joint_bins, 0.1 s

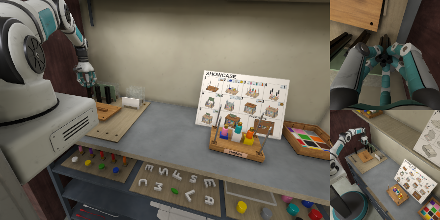R joints -30 70 44 0 66 -16, 693 370 135, 0 0 -100, 69 72 0, 20, tips 0 -20 147, 18 -5 146, 8 15 146, -8 15 146, -18 -5 146. Torso joints 824. Base. Camera -138 -354 486, 87 19 -46, 25 -97 6

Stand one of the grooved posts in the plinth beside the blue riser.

129 112 152 128 120 129 8 128 128 128 128 128 128 128 128 128 128 128 128 128 128 128 128 128 128 128
